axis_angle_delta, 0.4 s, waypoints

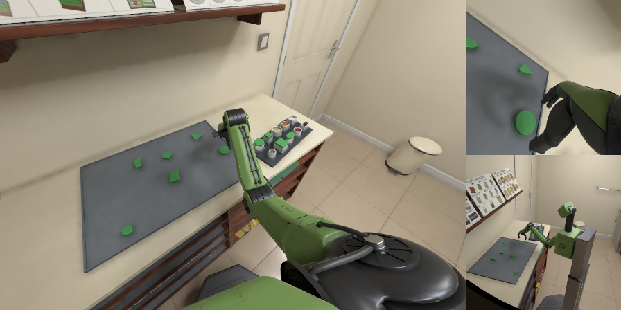R 657 -163 80, 1 -10 -100, 99 12 0, 74, tips 15 2 125, 23 91 126, 6 91 125, -10 40 66. Base. Head -18 48. Camera 125 -24 592, 64 -21 -74, -31 -95 0

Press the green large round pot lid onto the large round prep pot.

position: 0.2 1.2 -3.7; rotation: -0.35 -0.06 0.94 5.6; gripper: 7.5; thumb: 0.0 0.0 0.0; index: 0.0 0.0 0.0; middle: 0.0 0.0 0.0; ring: 0.0 0.0 0.0
base: 0.0 0.0 0.0
head: 0.2 0.1
